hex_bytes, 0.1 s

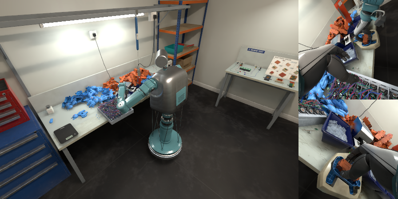R -144 1055 1543, -3 100 5, -73 -5 68, 33, tips 14 20 124, 21 67 125, 5 67 126. L -269 942 1380, 0 100 0, 1 0 -100, 69, tips 15 -5 124, 21 -89 126, 4 -88 125. Base. Camera 1110, 0 59 81, 100 1 0

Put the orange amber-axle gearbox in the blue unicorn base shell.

80D7F7800800800800D1D7FD7EC80980181080A80080080080080080080080080047E800800800800800800800800800800800800
